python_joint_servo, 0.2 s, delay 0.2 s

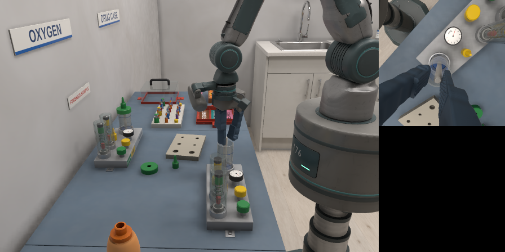R joints 4 25 131 0 25 74, 427 -25 143, 0 0 -100, 98 22 0, 21. Torso joints 239. Base. Camera 722 763 549, -22 -89 -40, -97 24 -2
arm.servo_j([0.063, 0.429, 2.287, 0.002, 0.428, 1.287])
arm.gripper.move(0.021)
torso.move(0.239)
base.move(0.000, 0.000, 0.000)

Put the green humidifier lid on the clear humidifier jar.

arm.servo_j([0.061, 0.426, 2.282, 0.002, 0.435, 1.289])
